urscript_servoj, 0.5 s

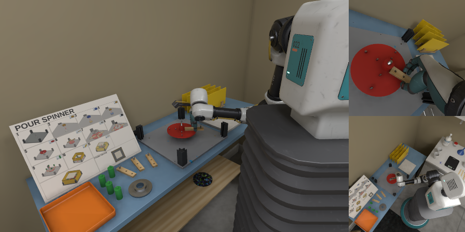R joints -11 18 113 -20 -103 86, 288 -424 68, -3 0 -100, 5 -100 0, 28, tips 15 25 124, 24 68 125, 6 68 125, -10 42 56, -22 41 51. Torso joints 442. Base. Camera 331 481 573, 6 -90 -44, -100 -4 -5
servoj([-0.1896, 0.3226, 1.9658, -0.3466, -1.7933, 1.4926])
rq_move(181)
set_thumb([0.015, 0.025, 0.124])
set_index([0.024, 0.068, 0.125])
set_middle([0.006, 0.068, 0.125])
set_ring([-0.010, 0.042, 0.056])
set_little([-0.022, 0.041, 0.051])
set_torso([0.442])
set_base([0.000, 0.000, 0.0000])

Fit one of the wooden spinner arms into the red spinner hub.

servoj([-0.1308, 0.3388, 2.1020, -0.3382, -1.9015, 1.3339])
rq_move(178)
set_thumb([0.015, 0.025, 0.125])
set_index([0.024, 0.069, 0.125])
set_middle([0.006, 0.068, 0.126])
set_ring([-0.010, 0.041, 0.060])
set_little([-0.021, 0.040, 0.054])
set_base([0.000, 0.000, 0.0001])
